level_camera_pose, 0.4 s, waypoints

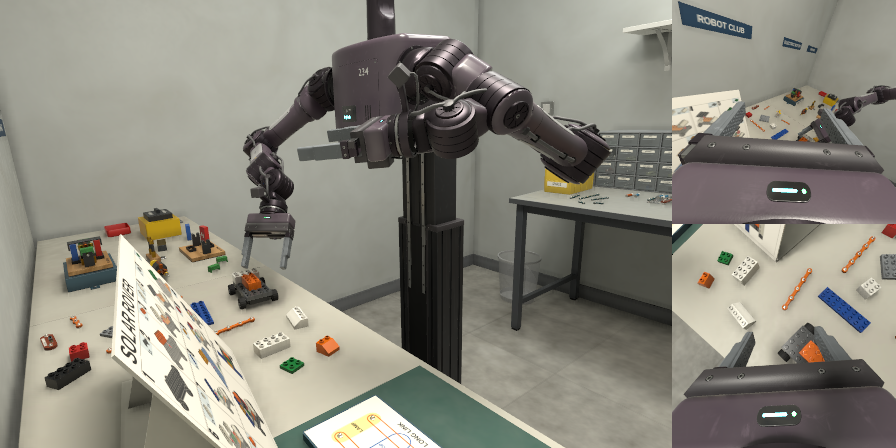R -189 328 945, -14 79 -60, -97 0 24, 86. L -26 44 702, -92 7 38, 37 -16 92, 110. Base. Camera 1233, -1 25 97, 100 6 0
R453582486486579440403500524086 L493511425408507538537484592110 B500500500

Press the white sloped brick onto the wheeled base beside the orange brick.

R463584474460578451422500563086
